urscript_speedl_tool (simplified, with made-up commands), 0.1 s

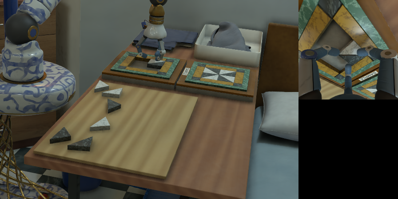R 64 669 1929, -1 100 -1, 100 1 3, 47, tips 0 -32 133, 27 16 133, -27 16 133. Base. Camera 723, 3 40 91, 100 -7 0

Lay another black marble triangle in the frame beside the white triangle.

speedl(in_tool([-0.205, -0.074, -0.019, 0.00, 0.00, 0.00]), a=5)
rq_move(171)
set_thumb([0.000, 0.000, 0.000])
set_index([0.000, 0.000, 0.000])
set_middle([0.000, 0.000, 0.000])
set_base([0.000, 0.000, 0.00])
